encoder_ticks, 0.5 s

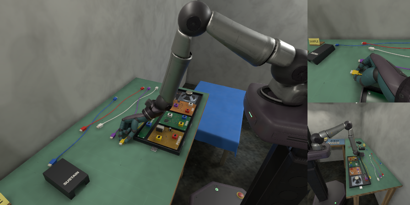R joints -5 70 -8 98 -39 -49 75, 608 117 13, 13 68 -72, 98 -19 1, 2, tips 17 35 124, 16 60 126, 6 44 71, -10 40 63, -21 39 57. Torso joints 803. Base. Camera 362 635 557, 19 -82 -53, -97 -25 4
1988,2840,1952,3163,1603,1487,2902,2,17,35,124,16,60,126,6,44,71,-10,40,63,-21,39,57,803,0,0,2048

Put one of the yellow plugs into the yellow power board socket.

1985,2779,1950,3202,1579,1508,2924,0,16,43,122,18,49,123,6,44,66,-10,40,58,-21,40,53,802,0,0,2048
